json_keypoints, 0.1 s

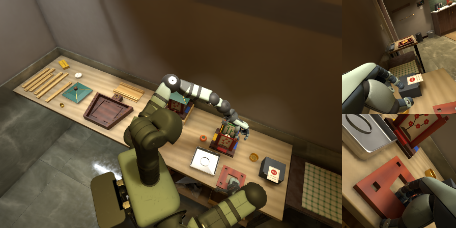R 499 -49 12, 0 1 -100, 76 65 1, 41, tips 12 9 104, 17 64 106, 4 61 105, -11 62 102. L 587 92 288, -10 -49 -87, -85 49 -18, 11, tips 12 -23 104, 13 -56 105, 6 -36 62, -8 -34 55. Base. Camera -4 -257 1204, 27 55 -79, 92 -40 3
{"right": {"points": [498.9, -49.8, 132.1, 476.3, -68.3, 11.8, 522.6, -29.1, 12.3], "thumb": [12.5, 9.4, 104.4], "index": [17.3, 64.0, 105.6], "middle": [3.8, 61.5, 105.3], "ring": [-10.6, 61.7, 102.2]}, "left": {"points": [598.5, 150.8, 392.0, 573.8, 99.6, 285.2, 600.0, 84.6, 290.7], "thumb": [12.5, -22.9, 104.3], "index": [12.6, -55.9, 105.1], "middle": [5.6, -36.5, 62.1], "ring": [-8.5, -33.7, 55.4]}, "base": [0.0, 0.0, 0.000]}

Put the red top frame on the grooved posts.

{"right": {"points": [498.1, -50.6, 129.8, 476.4, -68.4, 9.7, 520.1, -31.3, 10.0], "thumb": [12.5, 10.5, 104.3], "index": [17.3, 56.9, 105.7], "middle": [3.8, 63.3, 105.1], "ring": [-10.7, 62.5, 102.1]}, "left": {"points": [598.7, 150.7, 392.0, 574.0, 99.5, 285.2, 600.4, 84.5, 290.7], "thumb": [12.8, -22.9, 104.4], "index": [12.2, -55.8, 105.0], "middle": [5.6, -36.4, 61.8], "ring": [-8.5, -33.7, 54.9]}, "base": [-0.1, 0.1, 0.000]}
